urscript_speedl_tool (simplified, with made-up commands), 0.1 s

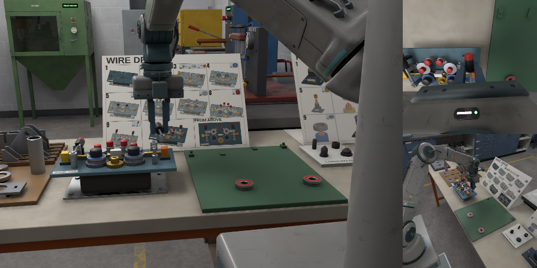R -100 236 912, -1 100 1, 98 1 21, 19. Base. Camera 358, 0 27 96, 100 1 0

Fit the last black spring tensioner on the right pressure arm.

speedl(in_tool([-0.019, -0.036, 0.014, -0.01, 0.00, 0.19]), a=5)
rq_move(231)
set_base([0.000, 0.000, 0.00])
